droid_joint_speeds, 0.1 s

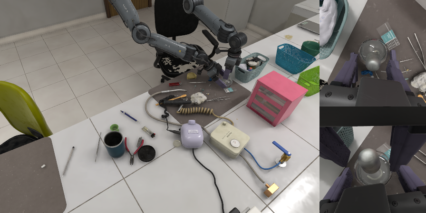R joints 25 -4 -50 50 7 -24 25, 606 77 813, 70 31 -64, 41 -91 0, 94. L joints 39 -11 -12 43 7 -83 18, 614 81 866, 0 0 -100, 16 -99 0, 64. Torso joints 544. Base. Camera 917 -889 1593, -44 52 -73, 76 64 -1

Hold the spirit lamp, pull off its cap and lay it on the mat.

[0.09, -0.11, 0.01, -0.25, -0.01, 0.11, 0.01, 0.00, 0.00, -0.01, 0.01, -0.10, -0.01, 0.09, 0.01, 0.32, 0.000, 0.000, 0.000, 0.00]
